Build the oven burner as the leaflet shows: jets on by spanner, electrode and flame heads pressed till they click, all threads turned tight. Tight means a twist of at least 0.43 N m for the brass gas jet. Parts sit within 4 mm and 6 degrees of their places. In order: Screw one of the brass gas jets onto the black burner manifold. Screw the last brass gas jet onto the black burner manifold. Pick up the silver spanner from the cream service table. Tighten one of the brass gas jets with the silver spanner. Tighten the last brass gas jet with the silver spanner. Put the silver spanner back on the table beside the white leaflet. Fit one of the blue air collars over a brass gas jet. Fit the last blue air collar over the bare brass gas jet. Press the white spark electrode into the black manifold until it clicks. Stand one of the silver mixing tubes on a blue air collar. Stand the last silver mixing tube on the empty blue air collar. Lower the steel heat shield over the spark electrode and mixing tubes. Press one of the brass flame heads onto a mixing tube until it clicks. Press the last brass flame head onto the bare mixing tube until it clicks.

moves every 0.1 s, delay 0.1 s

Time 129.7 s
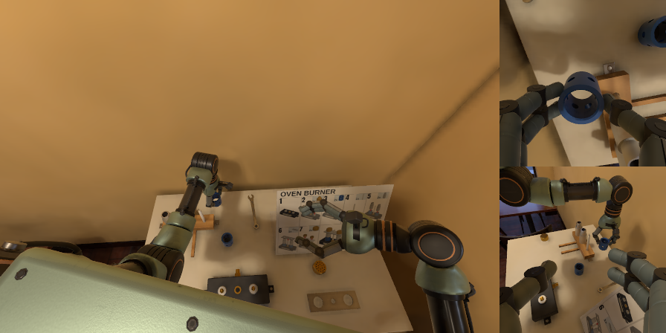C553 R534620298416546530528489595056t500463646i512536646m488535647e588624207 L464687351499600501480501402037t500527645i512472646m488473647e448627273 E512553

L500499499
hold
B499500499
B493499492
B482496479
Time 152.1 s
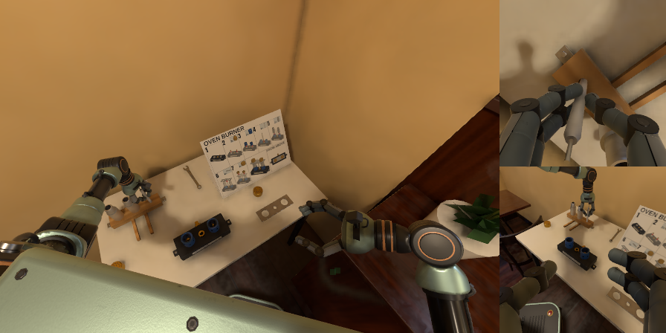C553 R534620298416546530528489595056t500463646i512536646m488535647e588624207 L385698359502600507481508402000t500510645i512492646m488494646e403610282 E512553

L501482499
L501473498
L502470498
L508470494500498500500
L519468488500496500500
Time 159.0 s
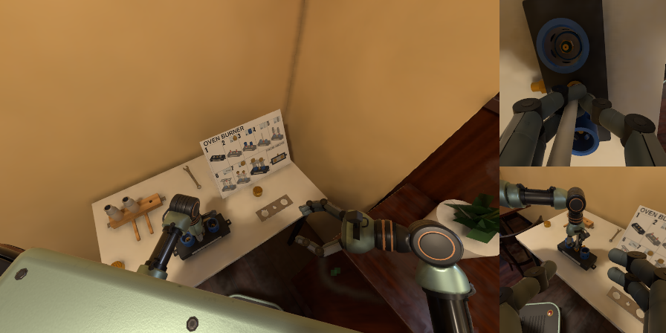C553 R534620298416546530528489595056t500463646i512536646m488535647e588624208 L452699320500600501537501407000t500507644i512495645m488495645e435630242 E512553

Li500483502m500483502
L497497504500500500500i500484502m500485502
Lt500501500i500485502m500487501
L498497502i500491501m500495500
L499486501i500501500m500503500
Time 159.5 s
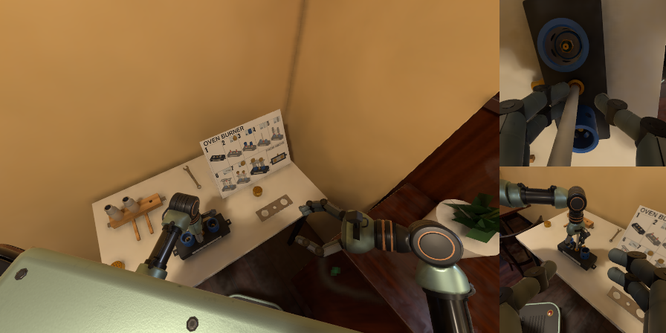C553 R534620298416546530528489595056t500463646i512536646m488535647e588624208 L452698320500600500537500407031t500522645i512474647m488474647e435630243 E512553

L499473501i500505500m500505500
L499461500m500505500
L500454500i500503500
L500453499i500502500
L500456499
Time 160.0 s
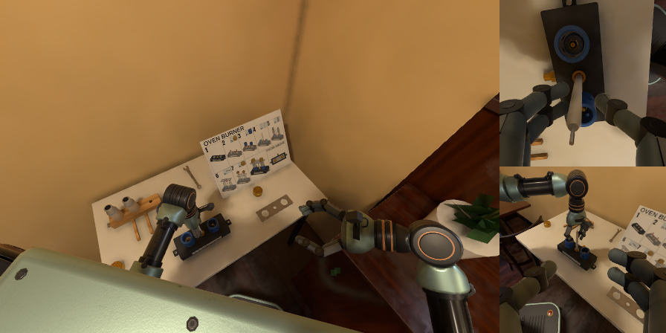C553 R534620298416546530528489595056t500463646i512536646m488535647e588624208 L452684320500600500537500407026t500522645i512478647m488479646e433630243 E512553

L500464499
L499474499
L499487499
L499495499
L500499499
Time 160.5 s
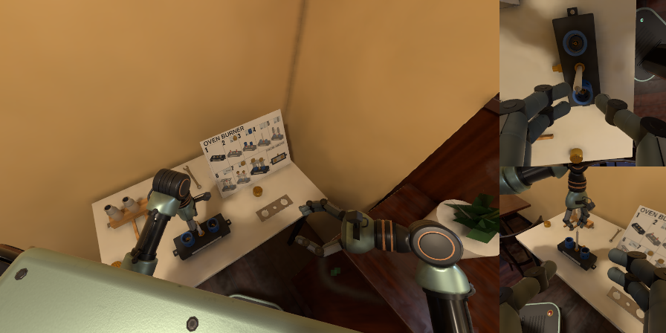C553 R534620298416546530528489595056t500463646i512536646m488535647e588624208 L452668320500600500537500407026t500522645i512479647m488479646e430629246 E512553

hold
L499499500t500505500i500495500m500495500
L492493505t500508500i500492500m500492500
L482489512
L468491522
L457497529500499500500
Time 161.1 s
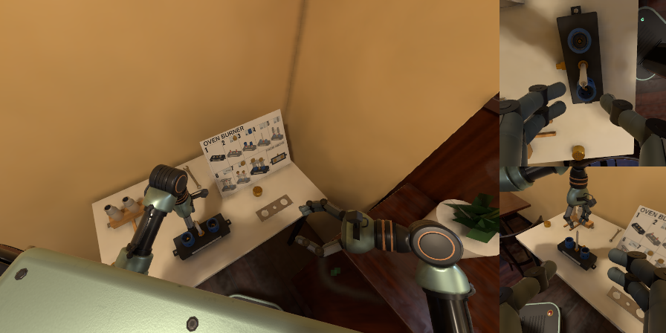C553 R534620298416545530528489595056t500463646i512536646m488535647e588624208 L448665323500600500537500407038t500529645i512473647m488473647e425628250 E512553

L450499534
L448499536
L449498536
L451498535501499500500
L451498535
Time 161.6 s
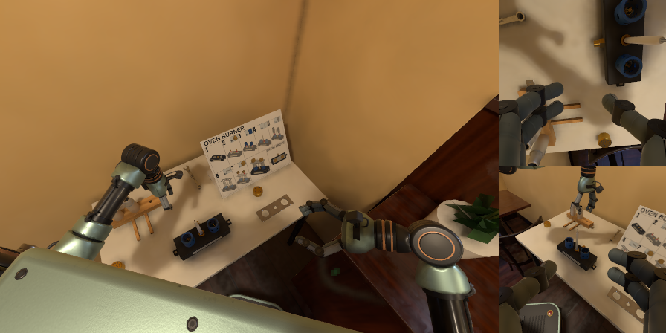C553 R535620298416546530528489595056t500463646i512536646m488535647e589624207 L422665341500600499538499407041t500530645i512471647m488471647e398613267 E512553

L450499536501499500500
L451499534
L452499533500499500500
L460499528
L468499523
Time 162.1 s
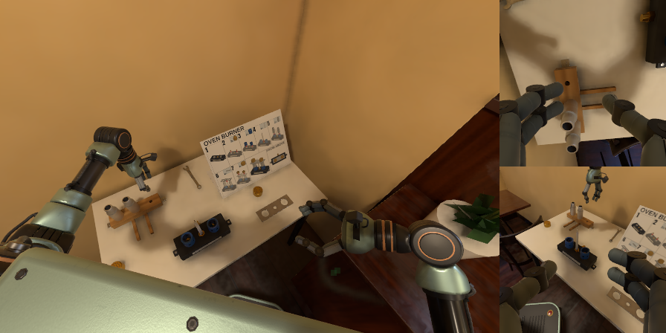C553 R535620298416546530528489595056t500463646i512536646m488535647e588624207 L399665358501600499539499408041t500530645i512471647m488471647e395606278 E512553

L478499515
L486498509
L494498504501500501500
hold
hold
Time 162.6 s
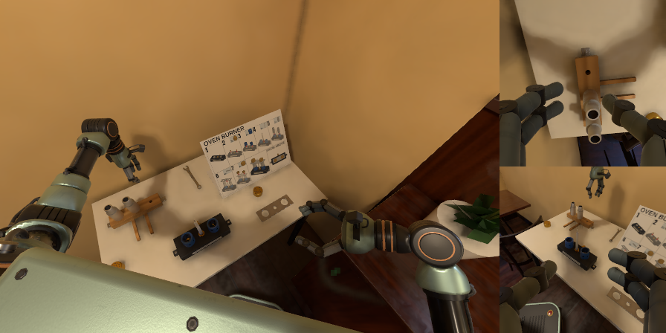C553 R534620298416546530528489595056t500463646i512536646m488535647e588624207 L388665365501600500540499408041t500530645i512471647m488471647e397603286 E512553

hold
hold
hold
L501499498
hold
L501499498
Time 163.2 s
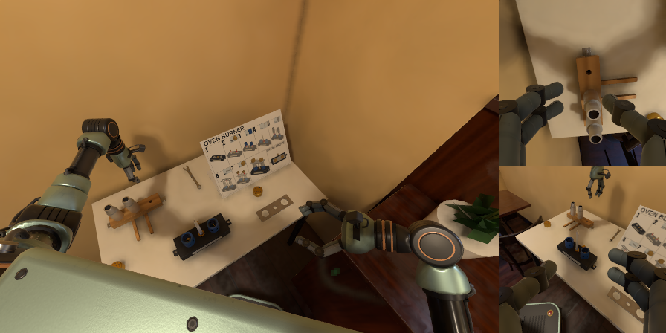C553 R534620298416546530528489595056t500463646i512536646m488535647e588624207 L388665365500600500540500408041t500530645i512471647m488471647e397603286 E512553

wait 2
B500500505
B502502519
B503504537
B505506552
B505507558
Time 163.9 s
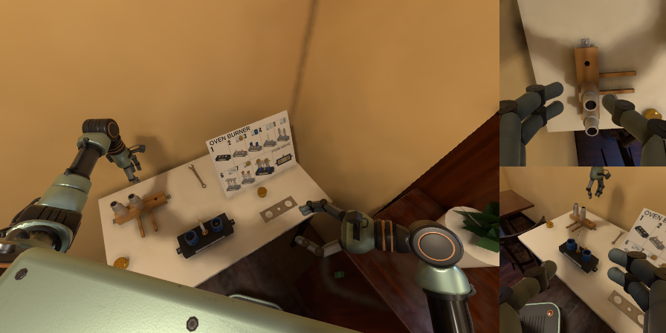C553 R534620298416545530528489595056t500463646i512536646m488535647e587624208 L388664366500600500540500408041t500530645i512471647m488471647e396603287 E512553

B505506555
B503505543
B502502524
hold
hold
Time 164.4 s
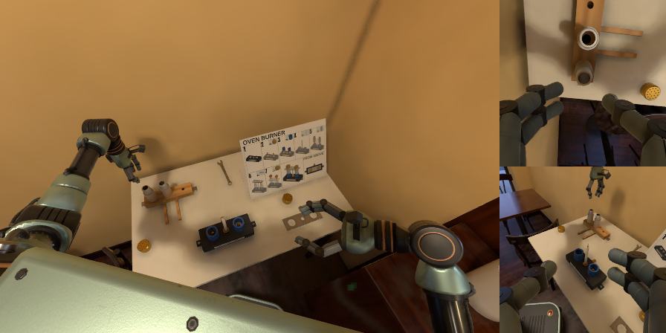C553 R535620298416546530528489595056t500463646i512536646m488535647e590624207 L389665365501600500540500408041t500530645i512471647m488471647e398603286 E512553

hold
hold
hold
hold
hold
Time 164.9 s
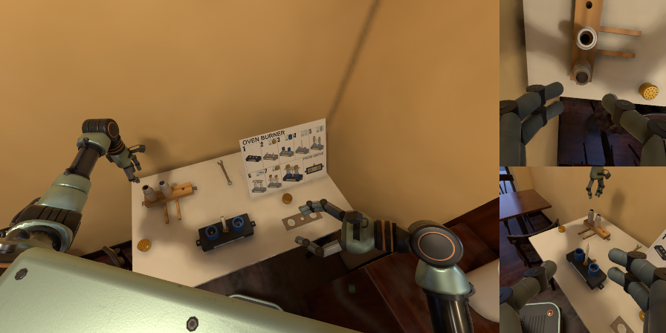C553 R534620298416546530528489595056t500463646i512536646m488535647e588624207 L388665365500600500540500408041t500530645i512471647m488471647e396603286 E512553

hold
hold
L501509499
L500520499
L501529499
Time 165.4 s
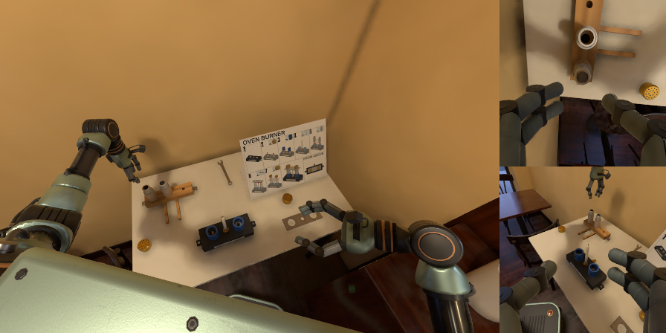C553 R534620298416546530528489595056t500463646i512536646m488535647e588624207 L388666366500600500540500408041t500530645i512471647m488471647e397604287 E512553

L501529500
L501526499
L501518499
L500509499500500501500
hold
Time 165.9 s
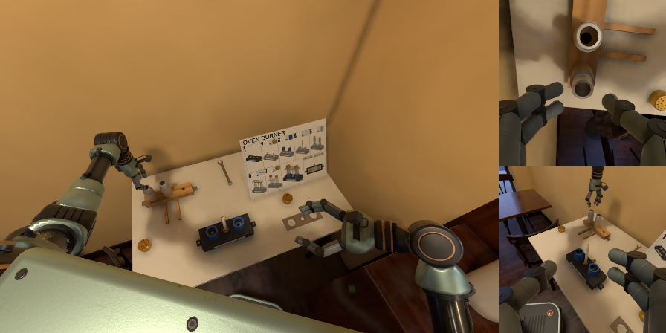C553 R534620298416546530528489595056t500463646i512536646m488535647e588624207 L388680365501600500540500408041t500530645i512471647m488471647e403607288 E512553

L500499499
hold
hold
hold
L500509497501500500500
L498519496
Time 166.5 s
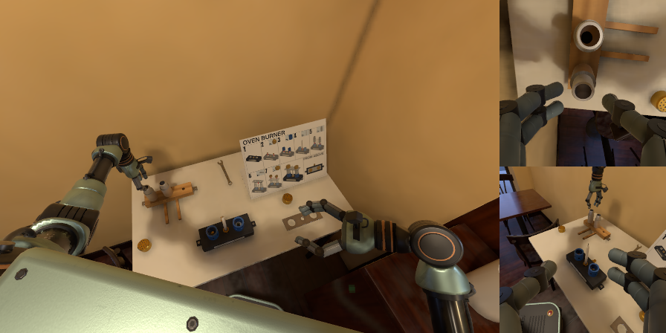C553 R534620298416546530528489595056t500463646i512536646m488535647e588624207 L388681366500600500540500408041t500530645i512471647m488471647e403607289 E512553

L499522496501500500500
L500518499
L501514499
L500510499
L500504499
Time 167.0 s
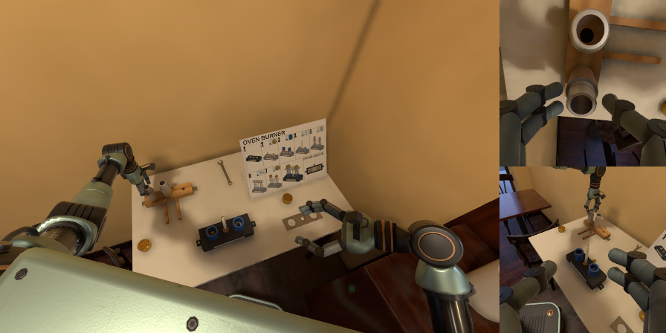C553 R534620298416546530528489595056t500463646i512536646m488535647e588624207 L388691365500600501540501408041t500530645i512471647m488471647e407608291 E512553

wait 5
L500499499
hold
hold
L500498499
hold
Lt500496500i500504500m500504500
Li500505500m500505500
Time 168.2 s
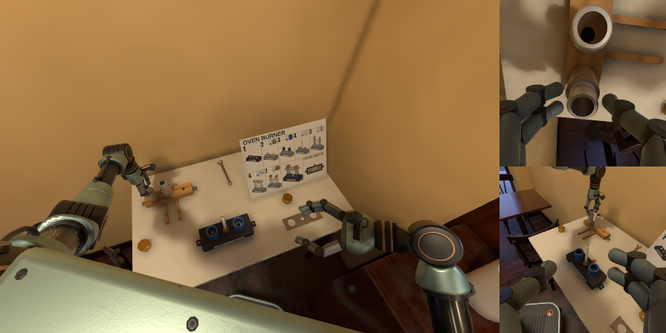C553 R534620298416546530528489595056t500463646i512536646m488535647e588624207 L387692365500600501540501408041t500530645i512471647m488471647e407608292 E512553

Lt500495500i500505500m500505500
Lt500496500i500505500m500505500
Lt500496500i500505500m500505500
Lt500496500i500505500m500505500
Lt500501500i500505500m500505500
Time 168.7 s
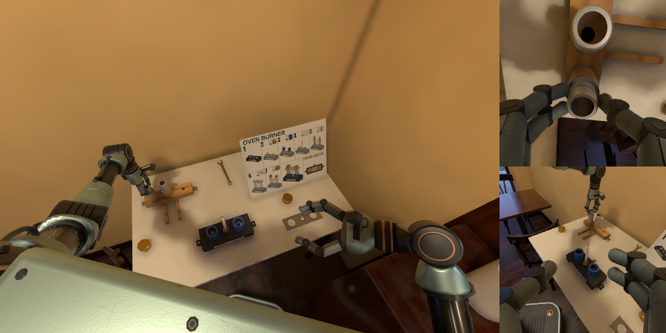C553 R534620298416546530528489595056t500463646i512536646m488535647e588624207 L387692365500600501540501408027t500524645i512479647m488479647e407608292 E512553

Li500501500m500505500
Lt500495499i500503499m500502499
Lt500487497i500506498m500505498
L501497499t500486495i500508497m500506497
L501488499t500488496m500508497
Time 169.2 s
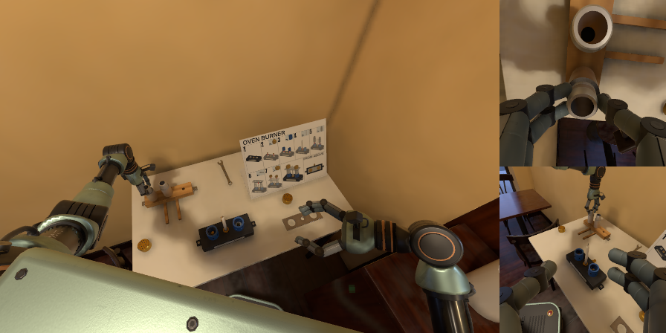C553 R534620298416546530528489595056t500463646i512536646m488535647e588624207 L387692365500600501540501408024t500522645i512481647m488481647e407608292 E512553

L501477499t500488496i500510497m500509497
L503469496i500511497m500510497
L508463493t500488496
L517459488t500486495i500512496m500511496
L526457483t500484494i500513495m500512496
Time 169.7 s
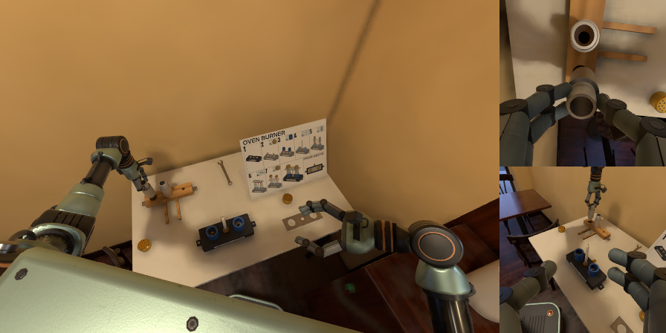C553 R534620298416546530528489595056t500463646i512536646m488535647e589624207 L389679364499600501540501408023t500521645i512481647m488481646e402608286 E512553

L539468475
L549484469
L556495464
L556498464
L557499464
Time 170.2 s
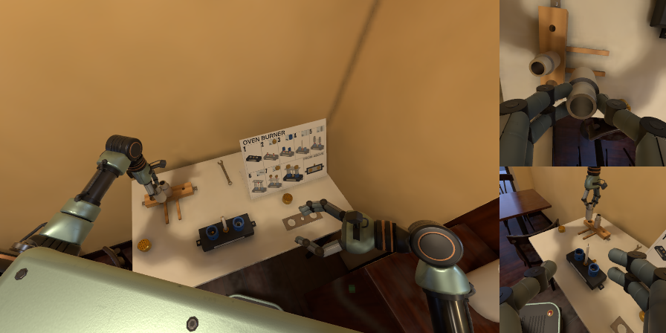C553 R534620298416546530528489595056t500463646i512536646m488535647e588624207 L414669348499600501540501408022t500521645i512481646m488482646e399613270 E512553

L557499465500499499500
L556499465
L555499465
L554499466
L551499468499499500500
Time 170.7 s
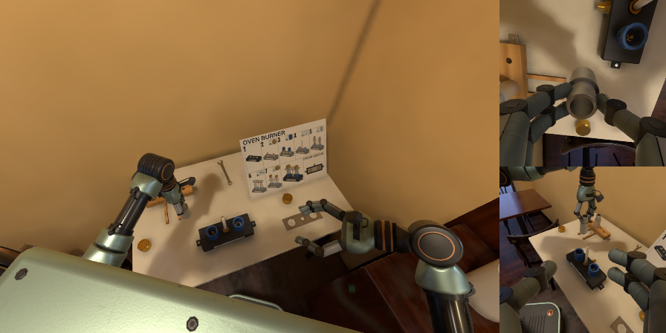C553 R534620298416546530528489595056t500463646i512536646m488535647e588624207 L440669333500600502541502409022t500521645i512481646m488482646e413624259 E512553

L545499471
L537499476
L526499482
L516499489
L507499494
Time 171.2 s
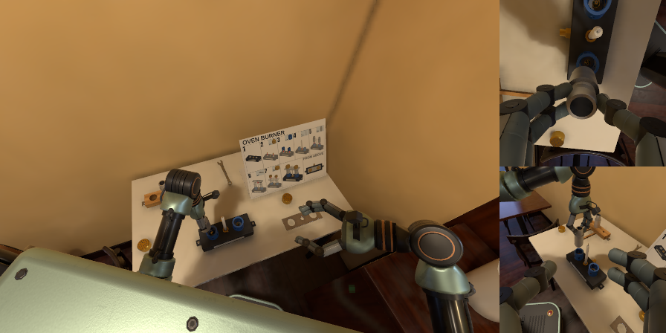C553 R534620298416546530528489595056t500463646i512536646m488535647e588624208 L459669321500600501541501409022t500521645i512481646m488482646e441631246 E512553

hold
hold
hold
hold
hold
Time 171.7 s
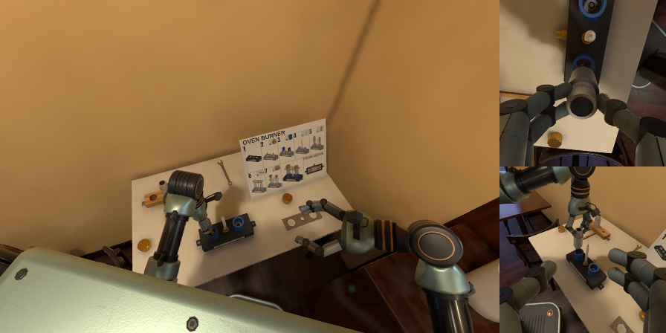C553 R534620298416546530528489595056t500463646i512536646m488535647e588624208 L460669320500600501541501409022t500521645i512481646m488482646e445631244 E512553

L505505501
L509511502501500499500
L508512502
L503510500
L500507499
L499507498
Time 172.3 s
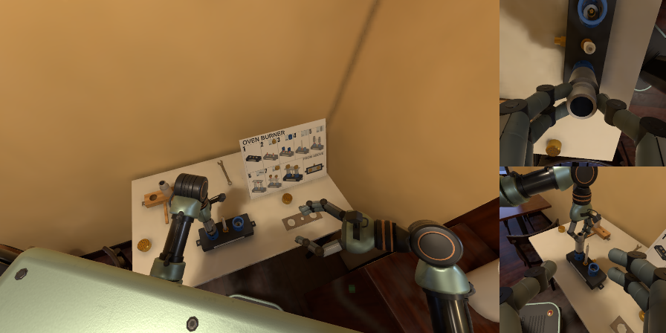C553 R534620298416546530528489595056t500463646i512536646m488535647e588624208 L463674322501600501541501409022t500521645i512481646m488482646e448630244 E512553

L499509499
L499510499
L499506499
hold
hold
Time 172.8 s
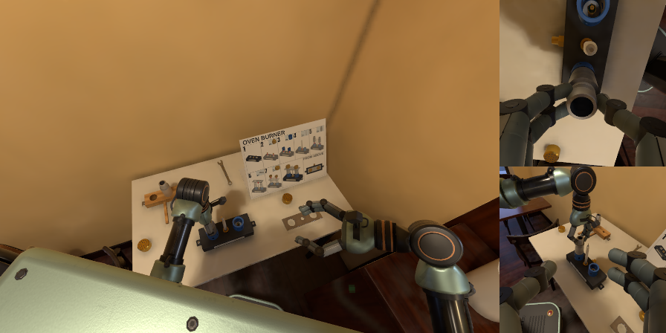C553 R534620298416546530528489595056t500463646i512536646m488535647e588624208 L463678321501600501541501409022t500521645i512481646m488482646e447630243 E512553

L500500499t500488496i500510497m500509497
Lt500496499i500503499m500503499
Lt500501500i500499500m500499500
Lt500502500i500498500m500498500
Lt500503500i500497500m500497500
Lt500504500i500496500m500496500
Lt500507500i500492500m500492500
Lt500505500
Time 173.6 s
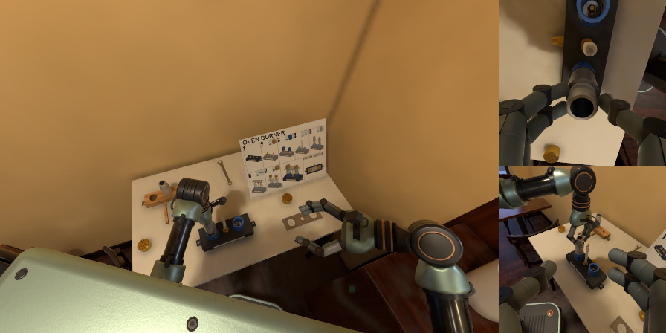C553 R534620298416546530528489595056t500463646i512536646m488535647e588624208 L463679321501600501541501409034t500527645i512476647m488476646e448630243 E512553

L499499499
hold
L499497499
L499488499
L499478499
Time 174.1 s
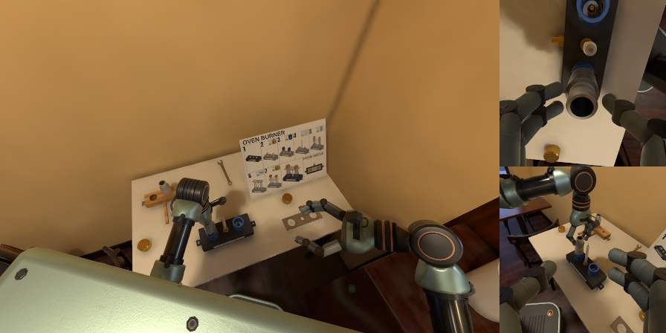C553 R534620298416546530528489595056t500463646i512536646m488535647e588624208 L463678321501600501541501409042t500530645i512471647m488471646e448630243 E512553

L500474499
L500477499
L500486499
hold
hold
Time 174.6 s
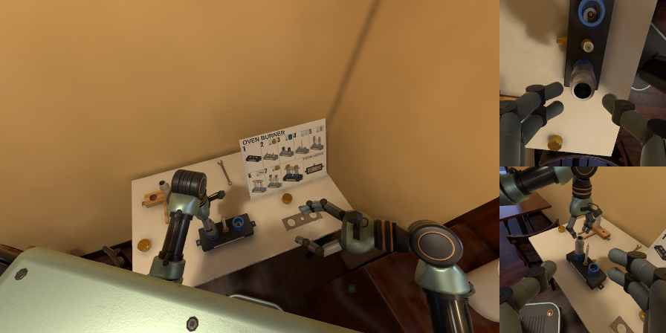C553 R534620298416546530528489595056t500463646i512536646m488535647e588624208 L463668321501600502541501409042t500530645i512471647m488471646e449630245 E512553

hold
hold
hold
L499500499
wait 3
L490492506
L480486515
L467488528
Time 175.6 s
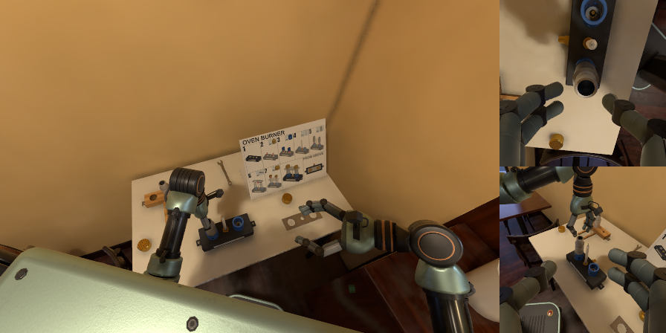C553 R534620298416545530528489595056t500463646i512536646m488535647e588624208 L460667323501600502541501409042t500530645i512471647m488471646e446631247 E512553

L456496536499500500500
L450499541
L449499543500501500500
L450498542500501500500
L449498542
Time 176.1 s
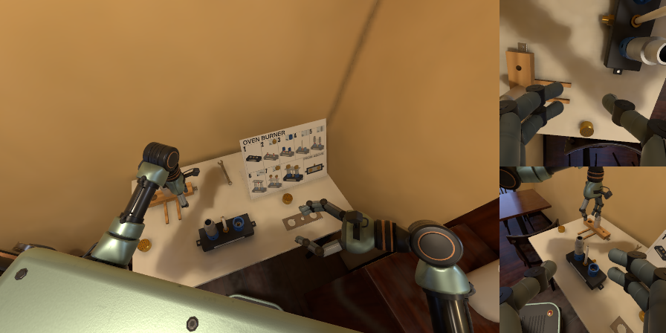C553 R535620298416546530528489595056t500463646i512536646m488535647e589624207 L438665342500600500540500409042t500530645i512471647m488471646e419625265 E512553

L449498542
L450499542
L450500542
L452505540500501501500
L465520529
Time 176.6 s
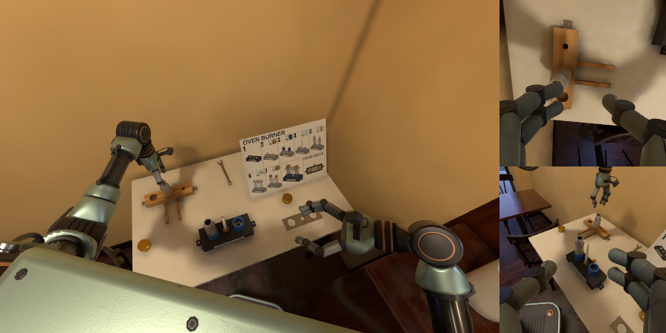C553 R535620298416546530528489595056t500463646i512536646m488535647e588624207 L409666367501600499540499408042t500530645i512471647m488471646e407611287 E512553

L479535517
L492537506
L499530500
L502516498
hold
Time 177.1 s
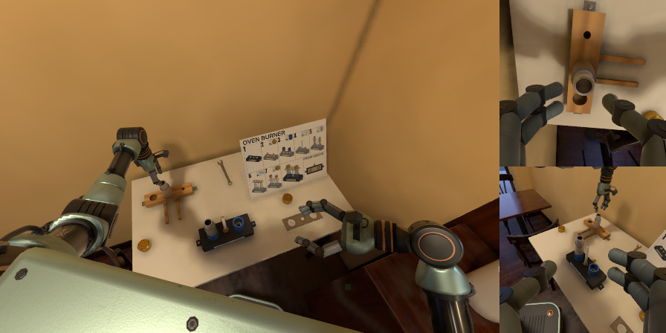C553 R534620298416546530528489595056t500463646i512536646m488535647e588624207 L403680371500600499540499408042t500530645i512471647m488471646e412609293 E512553

L501500499
hold
L501501499
L501509498501500500500
L502518498
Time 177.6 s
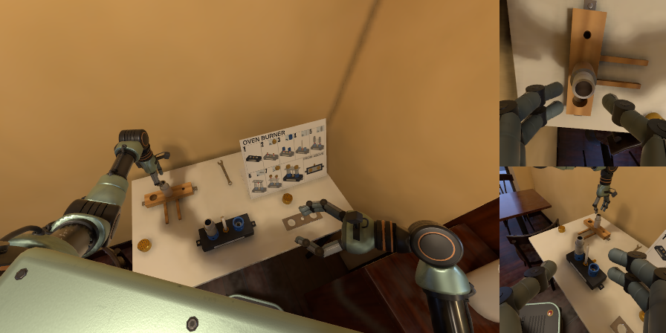C553 R534620298416546530528489595056t500463646i512536646m488535647e588624207 L403682371500600500540500408042t500530645i512471647m488471646e413610293 E512553

L502522497501501500500
L501519499
L500515498
L500509499
L500504499
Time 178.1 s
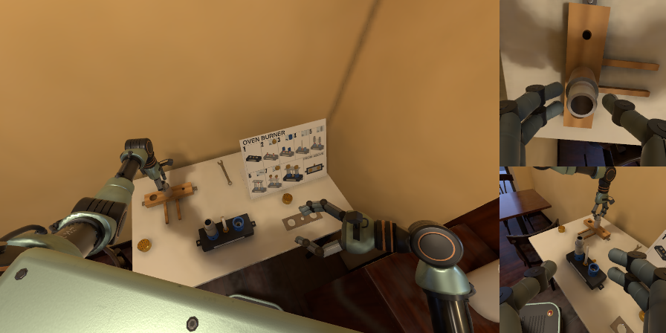C553 R534620298416546530528489595056t500463646i512536646m488535647e588624207 L404691371500600501539501408042t500530645i512471647m488471646e416610295 E512553

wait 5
L501498499
hold
hold
hold
Lt500495500i500505500m500505500
hold
